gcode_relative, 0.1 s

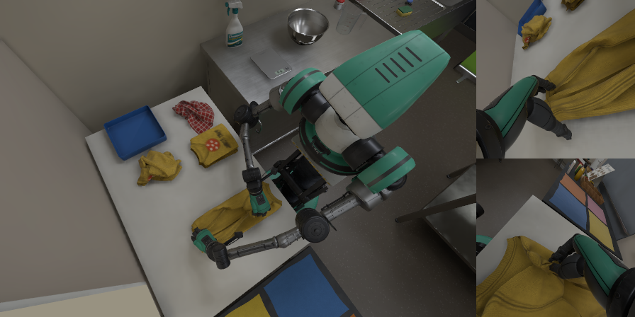R 357 36 866, 0 0 -100, 11 99 0, 0, tips 14 40 125, 22 52 126, 5 52 126, -13 47 122, -28 49 109. L 632 26 842, 8 6 -99, -13 99 5, 96, tips 15 12 123, 21 -103 125, 4 -106 125, -12 -107 121, -27 -101 104. Base. Camera 629 162 1916, -28 -34 -90, -83 55 5

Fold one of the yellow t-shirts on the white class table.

T2 G91 G1 X0.4 Y1.5 Z-0.3
